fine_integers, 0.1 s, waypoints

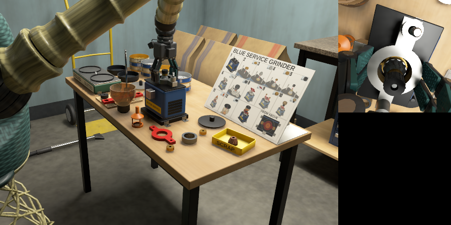R 741 -94 172, 0 -1 -100, 99 -14 0, 78. Base. Camera -152 -1059 611, 63 66 -41, 73 -68 2
74140,-9371,17223,23712,20535,-83,7757,0,0,0

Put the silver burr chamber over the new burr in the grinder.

74140,-9371,16623,23742,20566,10,7290,-8,9,4
